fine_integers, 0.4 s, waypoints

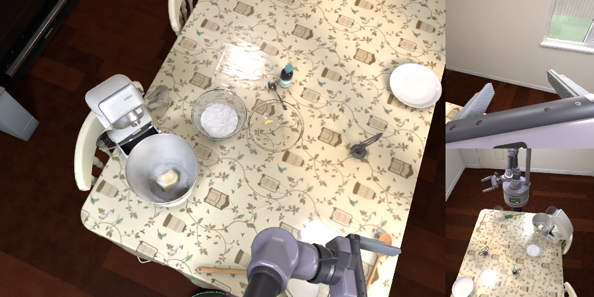R 358 -266 535, 21 -93 -31, -91 -31 28, 110. Camera 206 36 1302, 33 14 -93, 39 -92 0
35790,-26630,53547,17535,-10060,9963,11000

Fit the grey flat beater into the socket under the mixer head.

35806,-26641,43569,17538,-10072,9963,11000
